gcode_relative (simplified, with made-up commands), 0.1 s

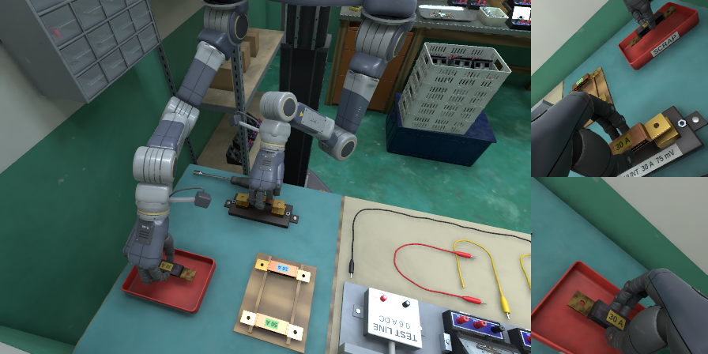R 685 -169 58, 0 0 -100, 100 0 0, 18, tips 15 31 124, 24 64 125, 7 63 125, -10 43 56, -22 42 51. L 460 -12 68, 3 1 -100, -100 0 -3, 18, tips 16 -30 124, 24 -63 125, 6 -63 125, -10 -43 56, -22 -42 51. Base. Camera 847 106 633, -62 -17 -77, -25 97 0

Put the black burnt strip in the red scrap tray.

T1 G91 G1 X-1.3 Y0.7 Z-1.7 A0.0 B0.0 C0.0 S3.4
T2 G91 G1 X0.0 Y0.0 Z0.0 A0.1 B-0.2 C-0.5 S3.0
